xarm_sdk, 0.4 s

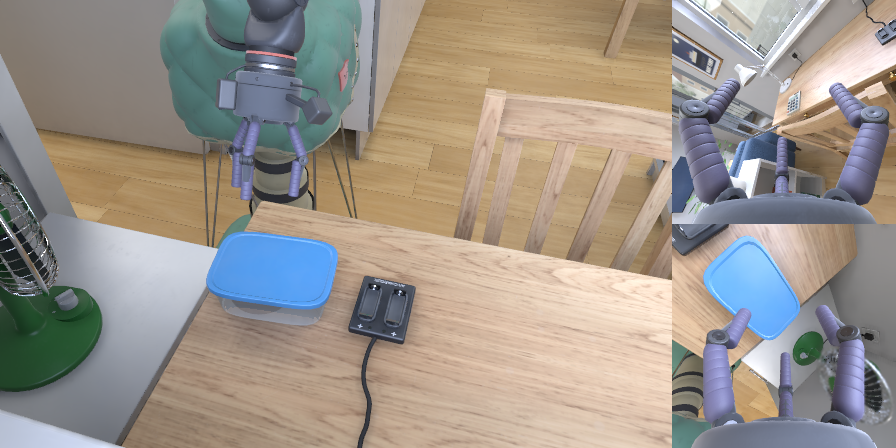R 178 -481 177, 2 -53 -85, 3 -85 53, 80. L 525 20 362, 29 -96 -7, -89 -24 -38, 102. Camera 417 -962 631, -19 69 -70, 96 27 0
right.set_servo_cartesian([178.4, -481.4, 176.6, 147.8, -0.1, 2.2])
right.set_gripper_position(667)
left.set_servo_cartesian([525.3, 20.4, 361.5, -100.6, -67.3, -153.5])
left.set_gripper_position(850)

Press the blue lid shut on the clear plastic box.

right.set_servo_cartesian([172.0, -467.7, 194.3, 148.1, -0.1, 2.2])
left.set_servo_cartesian([525.6, 20.4, 361.1, -100.5, -67.2, -153.5])
